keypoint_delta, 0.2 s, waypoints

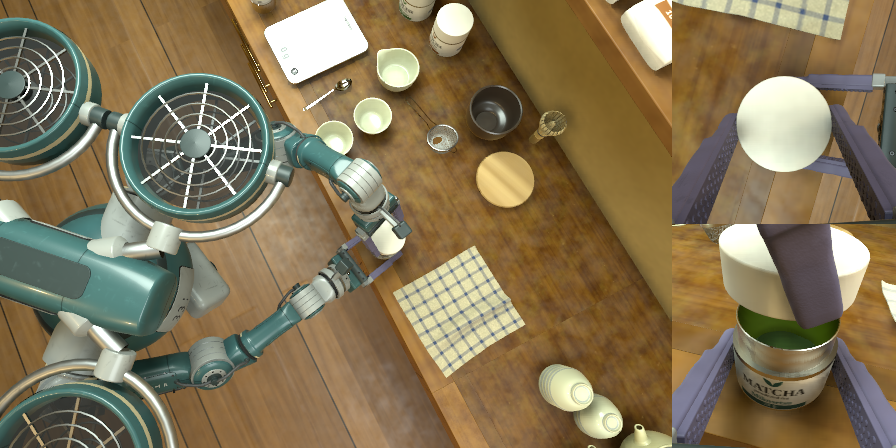R 109 954 128, 74 34 58, 61 0 -79, 69. L 106 877 128, 30 91 -27, -67 0 -74, 70. Camera 1835, 0 98 17, 100 0 0

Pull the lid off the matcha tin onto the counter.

R500500500506500493494500509 L500500500508499508493499492
